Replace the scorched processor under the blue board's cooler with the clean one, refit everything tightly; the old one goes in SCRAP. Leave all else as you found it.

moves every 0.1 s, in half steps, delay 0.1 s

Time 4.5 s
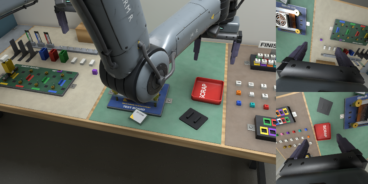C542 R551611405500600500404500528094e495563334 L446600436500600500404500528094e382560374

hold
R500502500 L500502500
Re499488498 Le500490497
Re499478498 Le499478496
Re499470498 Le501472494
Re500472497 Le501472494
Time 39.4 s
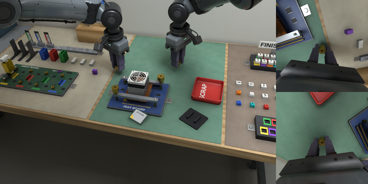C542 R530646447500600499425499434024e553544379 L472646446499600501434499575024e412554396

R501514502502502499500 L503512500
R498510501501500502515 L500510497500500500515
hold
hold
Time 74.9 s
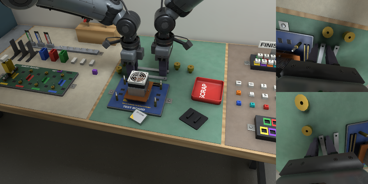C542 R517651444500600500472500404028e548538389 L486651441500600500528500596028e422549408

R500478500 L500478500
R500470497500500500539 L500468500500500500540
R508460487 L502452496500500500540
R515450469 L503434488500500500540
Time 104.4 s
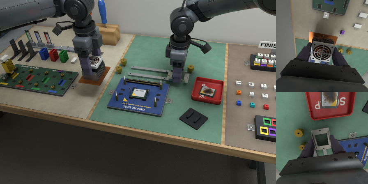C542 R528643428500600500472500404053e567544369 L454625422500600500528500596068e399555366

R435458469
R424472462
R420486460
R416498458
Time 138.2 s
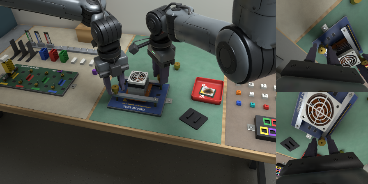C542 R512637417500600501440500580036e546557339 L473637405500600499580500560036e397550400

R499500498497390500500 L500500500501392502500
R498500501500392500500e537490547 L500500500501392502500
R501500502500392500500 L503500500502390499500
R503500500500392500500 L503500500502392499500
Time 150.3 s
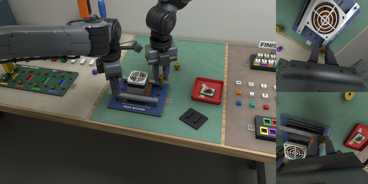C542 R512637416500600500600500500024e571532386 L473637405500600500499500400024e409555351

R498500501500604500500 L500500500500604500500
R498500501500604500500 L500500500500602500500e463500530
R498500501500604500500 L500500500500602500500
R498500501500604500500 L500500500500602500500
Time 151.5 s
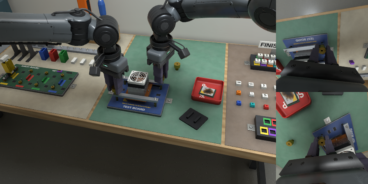C542 R512637416500600500429500429024e562550360 L473637405500600500430500571024e396555371

R498498501501602502500 L503500500500600500500
R498498501500602500500 L503500500502602499500
R498500501500602500500 L503500500502602499500
R498500501500604500500 L503500500500602500500
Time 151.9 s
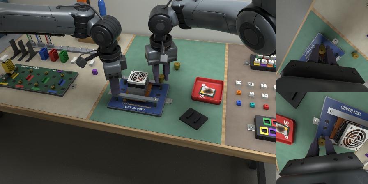C542 R512637416500600500400500499024e554555349 L473637405500600500500500600024e396554384

R498500501500602500500 L503500500500602500500
R498500501500602500500 L503500500502602499500
R498500501500602500500 L502500499500600500500
R498500501500602500500 L502500499500600500500
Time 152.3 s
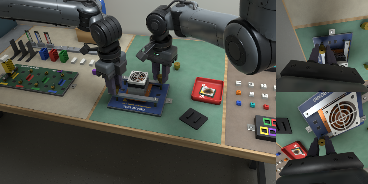C542 R512637416500600500429500570024e546557340 L473637405500600500571500571024e397550399

R498500501501602502500e475504476 L502500499500602500500
R498500501501602502500 L502500499500602500500
R498500501501602502500 L502500499500602500500
R498500501501602502500 L502500499500602500500
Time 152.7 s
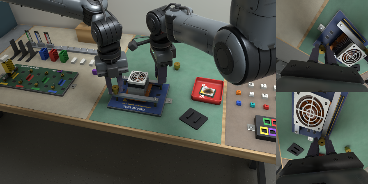C542 R512637416500600500498500600024e540558335 L473637405500600500600500501024e400545412

R498500501501604502500 L502500499500602500500
R498500501500598500500 L502500499500596500500
R500500500500562500500 L500500500500560500500
L501498502500522500500
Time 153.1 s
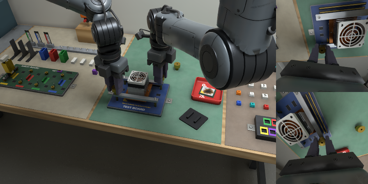C542 R512637417500600500559500581024e535558333 L473637405500600500581500441024e403540421

hold
hold
L503498500500500500500
R500500500500500500514 L503498500500500500515
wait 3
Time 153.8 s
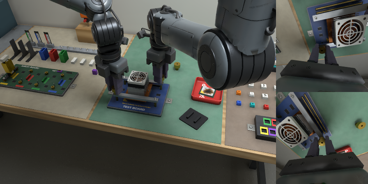C542 R512637417500600500560500580024e535558332 L473637405500600500580500440031e404540421

hold
hold
hold
hold
R500494500 L499496498
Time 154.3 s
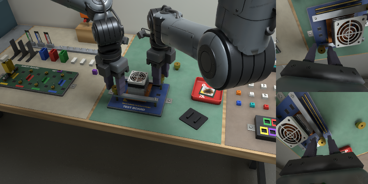C542 R512637417500600500560500580038e535558333 L473637405500600500580500440039e404540421

R500486500 L499488498
R500480500 L498480501
R501476502500494500500 L500474503500492500500
R506478505500454500500 L497472510500454500500
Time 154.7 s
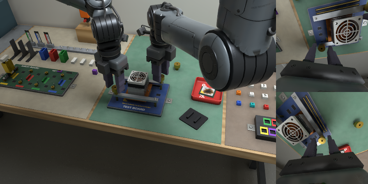C542 R512633417500600500558500581038e535558332 L473633405500600500581500442039e403539421

R514486512500412500500 L495476516500412500500
R525492524500394500500 L489482533500394500500
R535498534500392500500e519500539 L487490552500392500500
R539502543500392500500 L486498568500390500500
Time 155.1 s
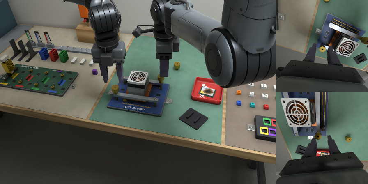C542 R517631421500600500488500599038e539558336 L471629412500600500599500511039e398542416

R543506548500390500500 L489506573500390500500
R538510551500390500500 L492512573500390500500
R534510557500390500500 L498516571500390500500
R528512559498392501500 L504518572500392500500
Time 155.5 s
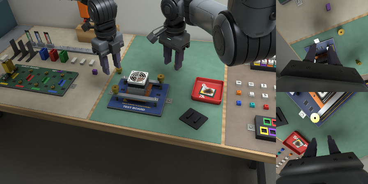C542 R525633433500600500418500557038e546556351 L470631428500600500557500582039e398544412

R524516557498392501500e548466599 L507520570501392502500
R519518553500392500500 L510524564501392502500
R516518548500392500500 L514526556502392499500
R506520535498392501500 L510526540502390499500
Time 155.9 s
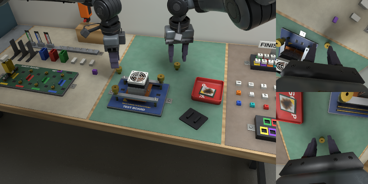C542 R530637445500600500403500478038e555547372 L472636442500600500478500598039e405548408

R503518520501398502500 L507522522501398502500
R502512509501436502500 L504514509501438502500
L502506503502480499500
hold
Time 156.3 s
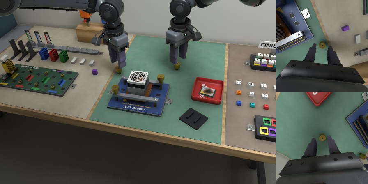C542 R530640448500600500425500434038e557542380 L473640446499600500434500575039e409551403

hold
hold
hold
R499520498500504500500 L500518500500502500500
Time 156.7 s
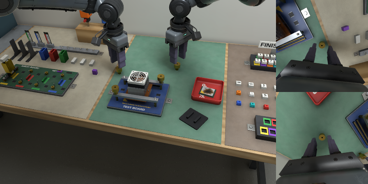C542 R530640447499600500424500434038e557542380 L473640446500600500435500576039e409551403

R499538498502506499500 L500538500
R497534500502504499500 L499536498500502500500
R498522501500502500500 L500522500
R500514503 L501512502
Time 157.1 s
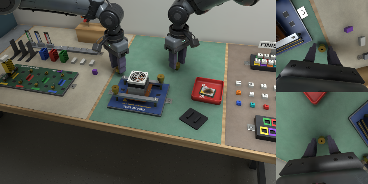C542 R530647447500600500422500437038e554542382 L473647446500600500436500577039e410550405

R500508500 L501508502
R500504500 L500506500
R500502500
hold
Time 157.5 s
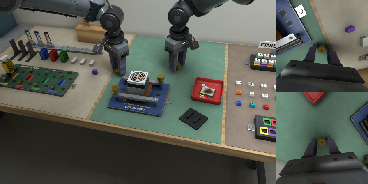C542 R530648447500600500422500437038e553542382 L473648446500600500436500577039e411550405

R500500500500500500462 L500500500500500500462
R500500500
hold
hold
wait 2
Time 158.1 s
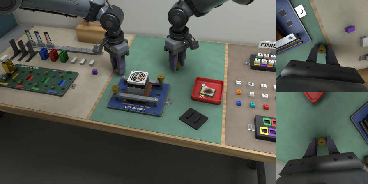C542 R530648447500600500422500437024e553542382 L473648446500600500436500577024e411550405

hold
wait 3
R500492500 L500492500
R500482500500496500500 L500484500500496500500
R499474496500476500500 L499482498500476500500
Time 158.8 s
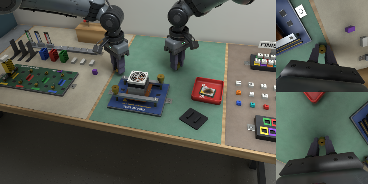C542 R530647447500600500423500437024e554542381 L473647446500600500435500576024e410550405

R499466488500448500500 L499484496500452500500
R495458474500420500500 L497484490500422500500e499516456
R492454456500402500500 L498482487500400500500
R486460441499394498500 L496478481500392500500
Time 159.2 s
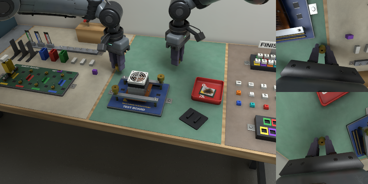C542 R529638443500600501460501409024e563541379 L472643444500600500408500540024e410554395

R482466431499390498500 L497476475500392500500
R478472429498390501500 L500476473500392500500
R476478431498392501500 L503476470501392502500
R473484430499392498500 L509478468501392502500
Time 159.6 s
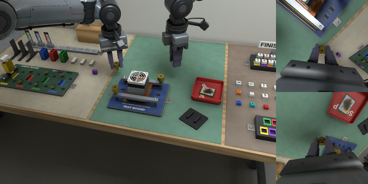C542 R525631428500600501541501409024e574538375 L472638439500600499409500458024e412557377

R468488429499392498500 L512480466501392502500
R466490431498390501500 L516484468502392499500
R466492433498390501500 L517486470502392499500
R460498433500392500500 L518490474500390500500
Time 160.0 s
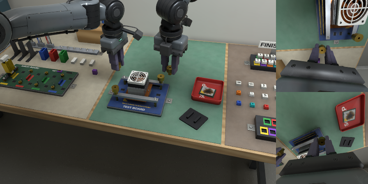C542 R518629413500600500595500469024e578535376 L475634432500600500470500405024e414557367

R457502435500392500500 L518494477501390502500e507500490
R459510441500392500500 L516496481501392502500e510500493
R463516450500394500500 L510500487500396500500e529500489
R474520465498412501500 L507504490500414500500e544498485
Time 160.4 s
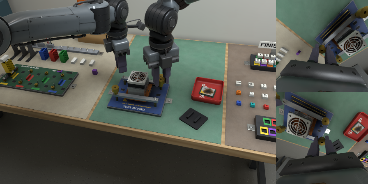C542 R509630399500600500587500549024e576533380 L478632427500600500550500413024e418557364

R487520480498434501500 L505506494500436500500e540498490
R495514494500464500500 L502506499501466502500e525498497
R496508498 L500506500
R498504501 L500504500500500500500
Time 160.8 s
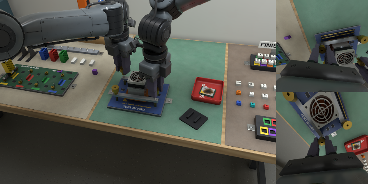C542 R506634395500600500560500580024e574533383 L479634426500600501580500440024e424557362

hold
hold
hold
R500500500
R502502499 L500502500
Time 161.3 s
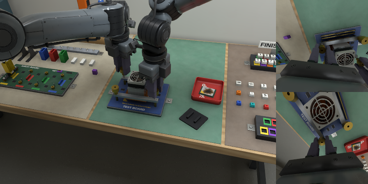C542 R506634395500600500560500580024e574533383 L479634426500600500580500440024e425557362

R502506499 L500506500
R500510500 L500510500
R498510501 L498510501
R500508500 L498508501
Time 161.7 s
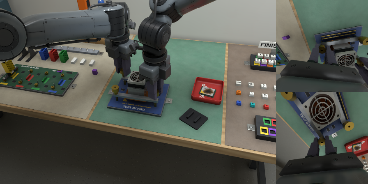C542 R506636395500600500560500580024e573533383 L479636426500600500580500440024e426557361

R500506500 L500506500
L500504500
hold
hold
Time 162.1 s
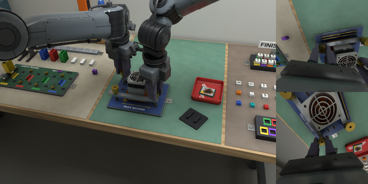C542 R506637395500600500560500580024e573533382 L479637426500600500580500440024e426557361

R500502500500546500500 L500502500498546501500
R500502500500592500500 L500502500498592501500
R500502500500608500500 L500502500500608500500e456504518
R500502500500610500500 L500502500500612500500
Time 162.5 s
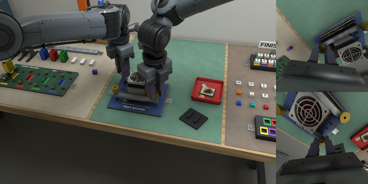C542 R506637395500600500593500537024e574538375 L479637426500600500537500407024e420557363

R500502500500612500500 L500502500501612502500
R500502500500612500500 L500502500500612500500
R500502500500612500500 L500502500500612500500
R501502502500610500500 L500502500500610500500
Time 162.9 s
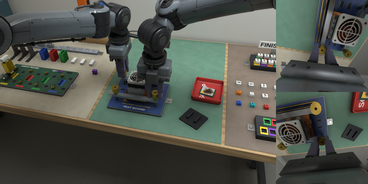C542 R506637395500600500590500456024e572544363 L479637426500600500455500411024e414557367

R501502502500612500500 L500502500500610500500
R501502502500612500500 L502502499500610500500
R501502502500612500500 L502502499500612500500e483498538
R501500502500612500500 L502502499500612500500
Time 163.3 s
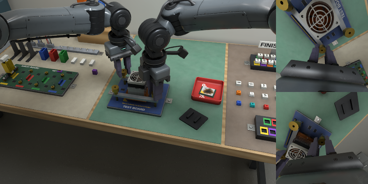C542 R506637395500600500527500404024e568550350 L479637426500600500403500474024e411557373

R501500502500612500500 L500502500500610500500
R502502499500610500500 L500502500500610500500
R502502499500608500500 L500500500500610500500
R502500499500610500500 L500500500500610500500e488490561
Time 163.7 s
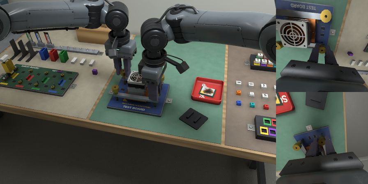C542 R506637395500600500446500416024e560554336 L479637426500600500416500555024e409556383

R502502499500610500500 L500500500500608500500
R502502499500610500500 L500500500500608500500
R502502499500610500500 L500500500500610500500
R502502499500610500500 L500500500500610500500
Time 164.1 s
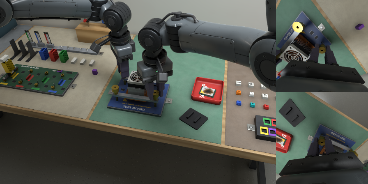C542 R506637395500600500401500484024e553555325 L479637426500600500484500599024e407553397

R502502499500608500500 L500500500500608500500
R502502499500608500500 L500500500500608500500
R500502497500610500500 L500500500500610500500
R499502498500610500500 L500500500500610500500
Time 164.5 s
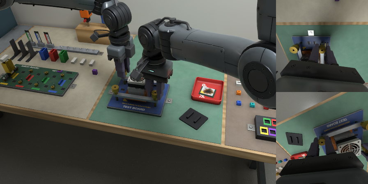C542 R506637395500600500422500563024e546555319 L479637426500600500563500578024e407547411

R499502498500608500500 L500500500500608500500
R499502498500608500500 L500500500500608500500
R500502500500610500500 L500500500500610500500
R500502500500610500500e462500493 L500500500500610500500
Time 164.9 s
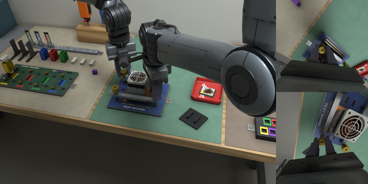C542 R506637395500600500495500600024e539555316 L479637426500600500600500505024e408540422

R500502500501608502500 L500500500500608500500
R500502500501608502500 L500500500500608500500
R500502500500608500500 L500500500500610500500
R500502500500602500512e442496503 L500502500500602500512
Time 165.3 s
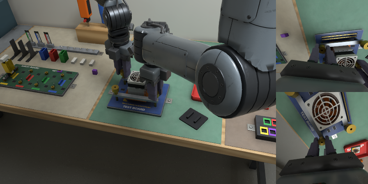C542 R506637395500600500570500571024e528555316 L479637426500600500571500429024e412533430

R500502500500564500500 L500502500500562500500
L500502500500522500500
R500502500500502500500
hold
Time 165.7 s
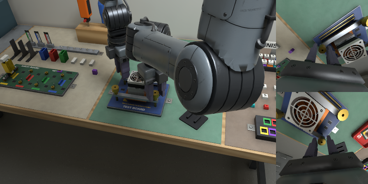C542 R506637395500600500588500548036e523554316 L479637426500600500548500412036e413531433

hold
hold
hold
hold
R500500503500452500500 L503500500500454500500
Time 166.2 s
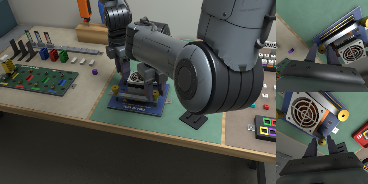C542 R506637395500600500587500549036e523554316 L479637426500600500548500412036e413531432

R500500503500406500500 L502500499500406500500
R503500498500392500500 L502500499500390500500
R499500498501390502500 L500500500500390500500
R500500500501390502500 L498500501500390500500
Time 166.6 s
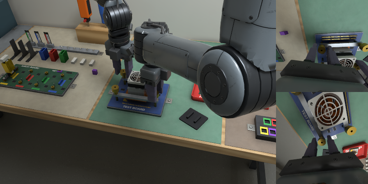C542 R506637395500600500529500596036e534555316 L480637426500600500596500471036e410537425

R500498500500392500500e546500505 L497500500500392500500
R500498500500392500500 L500500500500392500500
R501500502498392501500 L501500502500390500500
R497502500498392501500 L500500500500390500500
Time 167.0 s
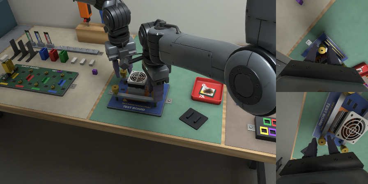C542 R506637395500600500448500586036e543555317 L479637426500600500586500551036e407544416

R498500501500392500500 L500500500500390500500
R500500500500392500500 L502500499500392500500
R500500500498392501500e530500527 L502500499500392500500
R500500500498392501500 L500500500501390502500
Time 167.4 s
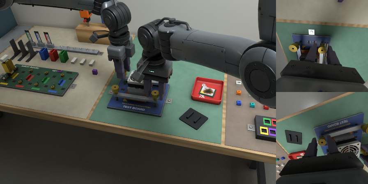C542 R506637395500600500402500519036e550555322 L479637426500600500519500598036e406550404

R501500502500392500500 L501500502500390500500
R499500498500390500500 L500502500500392500500
R498500501498392501500 L500500500500392500500
R500500500498392501500 L502498499500392500500
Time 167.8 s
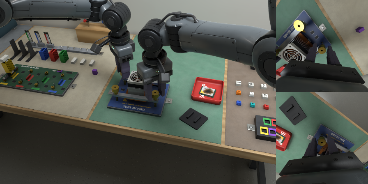C542 R506637395500600500420500440036e557555331 L479637426500600500440501580036e408555390

R500500500500392500500 L500500500501392502500
R500500500500390500500 L500500500501390502500
R500500500500392500500 L501500502502392499500
R500500500500392500500 L500500500502392499500
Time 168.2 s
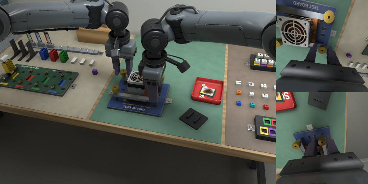C542 R506637395500600501492501400036e565552344 L479637426500600499400500509036e410557377

R500500500499392498500 L502500499501392502500
R501500502499392498500 L500500500501392502500
R498500501498392501500 L501498502502392499500
R500500500498390501500 L500500500500392500500
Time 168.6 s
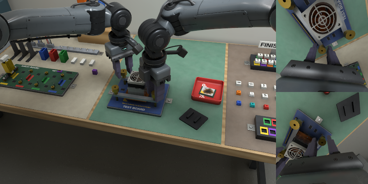C542 R506637395500600500568500427036e571547358 L479637426500600500427500432036e413557369

R500500500500390500500 L501500502501392502500e514500485
R500500500500392500500 L501500502501392502500
R497498500500392500500 L500500500501392502500
R500498500500392500500 L500500500500390500500
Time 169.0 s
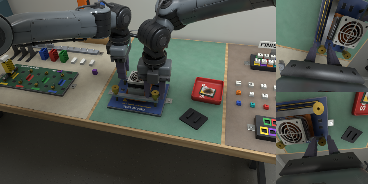C542 R506637395500600500600500502036e574541371 L479637426500600499501499400036e418557365

R500500500500390500500 L501500502502390499500e526498485
R498500501500390500500 L500500500501392502500
R498500501500398500500 L497500500500400503500
R501498502500438500500 L502500499500438500500
